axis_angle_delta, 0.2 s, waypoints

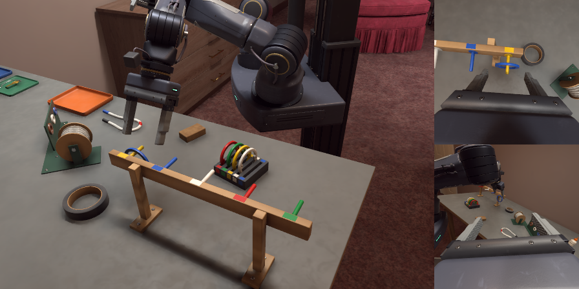R 430 -76 273, 12 99 -11, 93 -8 36, 110. L 437 478 165, 32 42 -85, 80 -60 0, 81. Camera 322 1131 580, -5 -81 -58, -99 10 -6

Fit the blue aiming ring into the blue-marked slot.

right position: 0.0 0.1 0.0; rotation: 0.02 -0.99 -0.11 0.1
left position: 1.1 1.4 -3.0; rotation: -0.27 0.41 -0.87 0.2
